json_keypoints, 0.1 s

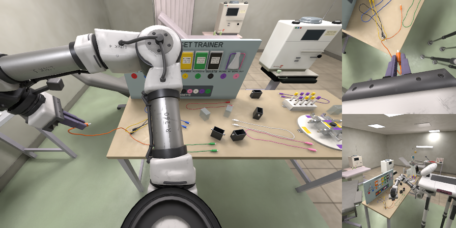R 520 302 307, 26 -35 -90, -79 -61 1, 11. Base. Head 0 45. Camera 251 0 624, 71 0 -71, 0 -100 0
{"arm": {"points": [488.3, 343.7, 415.2, 532.4, 311.2, 307.3, 507.6, 292.0, 307.5]}, "base": [0.0, 0.0, 0.000], "head": [0.001, 0.786]}

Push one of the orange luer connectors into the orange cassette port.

{"arm": {"points": [479.0, 350.7, 416.7, 518.4, 314.9, 308.7, 502.6, 302.6, 308.9]}, "base": [0.0, -0.2, 0.000], "head": [0.003, 0.786]}
